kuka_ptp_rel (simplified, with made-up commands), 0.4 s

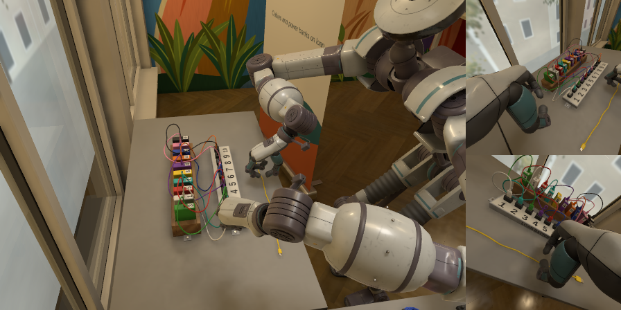R joints 101 35 -88 134 34 -102 98, 557 0 28, 1 1 -100, 100 -8 1, 5, tips 24 40 133, 26 76 136, 9 54 92. L joints 91 74 -54 104 106 -60 1, 694 346 180, -15 -35 -92, -87 49 -4, 9, tips 24 -37 133, 26 -80 136, 9 -54 93. Torso joints 369. Base. Camera 811 942 880, -12 -78 -61, -99 15 0

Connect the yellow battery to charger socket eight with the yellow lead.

R: PTP_REL {A1 -1.13, A2 -0.36, A3 -0.81, A4 -0.49, A5 -1.61, A6 0.15, A7 0.17}
R: GRIP(5.1)
L: PTP_REL {A1 -3.78, A2 -0.04, A3 0.55, A4 -4.89, A5 5.27, A6 -1.21, A7 -12.73}
